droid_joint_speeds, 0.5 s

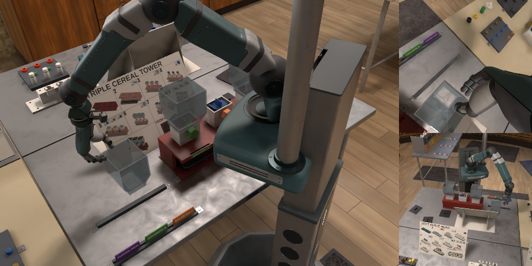R joints -31 44 93 43 -39, 501 249 988, -22 -57 -79, 26 75 -61, 28, tips 15 26 124, 21 68 125, 4 68 125. Torso joints 763. Base. Camera -217 823 1811, 40 -63 -66, -86 -51 -4

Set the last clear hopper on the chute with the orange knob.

[-0.01, 0.09, -0.01, -0.09, -0.01, 0.71, 0.000, 0.000, 0.000, 0.000, 0.000, 0.000, 0.000, 0.000, 0.000, 0.000, 0.000, 0.000, 0.000]
